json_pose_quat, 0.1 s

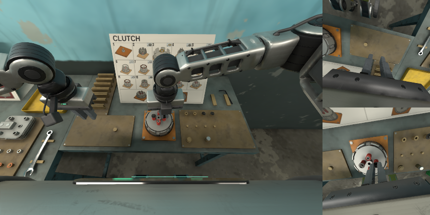R 331 -12 93, -1 0 -100, 9 -100 0, 9. L 306 250 133, 0 0 -100, 1 100 0, 22. Base. Head 0 57. Camera 109 0 489, 54 0 -84, 0 -100 0
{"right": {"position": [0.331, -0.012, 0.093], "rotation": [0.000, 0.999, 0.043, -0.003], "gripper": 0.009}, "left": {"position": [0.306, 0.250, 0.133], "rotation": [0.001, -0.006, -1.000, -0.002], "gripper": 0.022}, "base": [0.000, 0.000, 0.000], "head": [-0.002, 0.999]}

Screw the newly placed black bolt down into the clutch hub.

{"right": {"position": [0.332, -0.012, 0.093], "rotation": [-0.001, 0.977, -0.213, 0.001], "gripper": 0.000}, "head": [0.000, 0.998]}
